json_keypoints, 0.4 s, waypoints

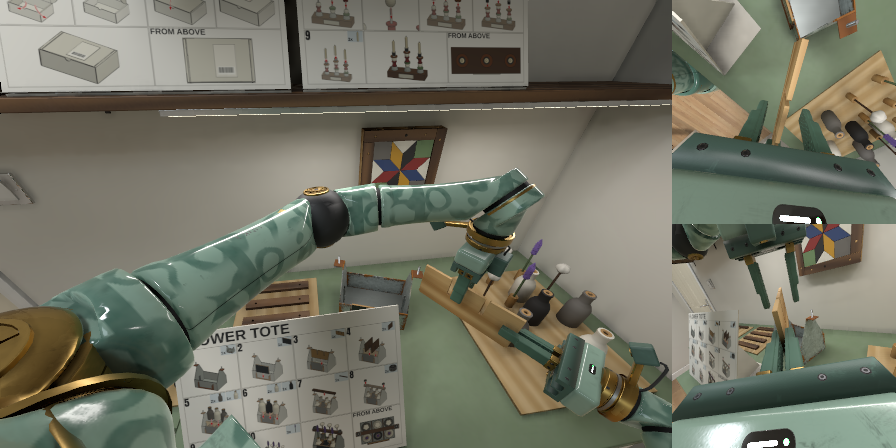R 512 -67 1046, 21 98 0, 98 -21 -2, 5. L 534 25 1079, -1 1 -100, 98 -22 -2, 45. Base. Head 35 34. Camera 118 51 1460, 68 48 -56, 57 -82 0
{"right": {"points": [486.5, -184.4, 1045.3, 499.9, -64.5, 1045.8, 524.6, -69.9, 1045.4]}, "left": {"points": [535.2, 24.3, 1199.1, 565.3, 18.3, 1078.6, 501.8, 32.3, 1079.6]}, "base": [0.0, 0.0, 0.000], "head": [0.612, 0.594]}

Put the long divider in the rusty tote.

{"right": {"points": [486.5, -184.4, 1045.3, 502.1, -65.0, 1046.0, 522.2, -69.3, 1045.6]}, "left": {"points": [535.5, 22.6, 1198.9, 546.1, 22.6, 1078.7, 521.7, 27.9, 1079.2]}, "head": [0.609, 0.594]}
